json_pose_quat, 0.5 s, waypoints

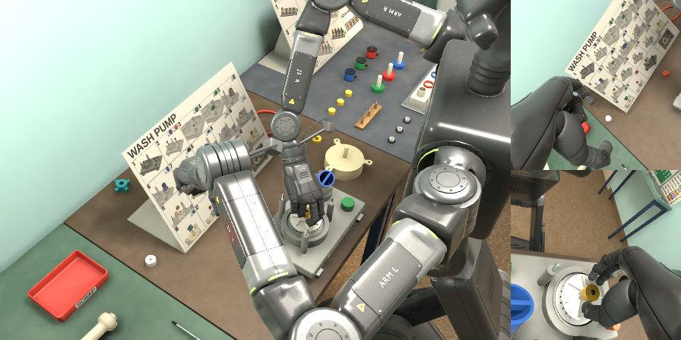R 268 47 930, 0 1 -100, -70 71 1, 33, tips 15 22 124, 24 71 125, 7 71 125, -10 40 66, -22 39 59. L 417 255 1143, 1 0 -100, -77 64 -1, 41, tips 15 -8 117, 15 -85 118, 6 -43 74, -10 -40 66, -21 -39 59. Base. Camera 100 855 1927, 24 -65 -72, -94 -35 1
{"right": {"position": [0.268, 0.047, 0.930], "rotation": [0.003, -0.380, 0.925, 0.007], "gripper": 0.033, "thumb": [0.015, 0.022, 0.124], "index": [0.024, 0.071, 0.125], "middle": [0.007, 0.071, 0.125], "ring": [-0.010, 0.040, 0.066], "little": [-0.022, 0.039, 0.059]}, "left": {"position": [0.417, 0.255, 1.143], "rotation": [0.002, -0.426, 0.905, -0.004], "gripper": 0.041, "thumb": [0.015, -0.008, 0.117], "index": [0.015, -0.085, 0.118], "middle": [0.006, -0.043, 0.074], "ring": [-0.010, -0.040, 0.066], "little": [-0.021, -0.039, 0.059]}, "base": [0.000, 0.000, 0.000]}

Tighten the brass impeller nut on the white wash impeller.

{"right": {"position": [0.268, 0.047, 0.929], "rotation": [0.000, -0.751, 0.661, 0.004], "gripper": 0.034, "thumb": [0.015, 0.023, 0.124], "ring": [-0.010, 0.040, 0.065], "little": [-0.021, 0.039, 0.059]}, "left": {"position": [0.417, 0.254, 1.143], "rotation": [0.002, -0.425, 0.905, -0.003], "thumb": [0.015, -0.009, 0.117], "index": [0.015, -0.086, 0.118], "middle": [0.006, -0.044, 0.073], "little": [-0.022, -0.040, 0.058]}, "base": [-0.001, 0.000, -0.001]}
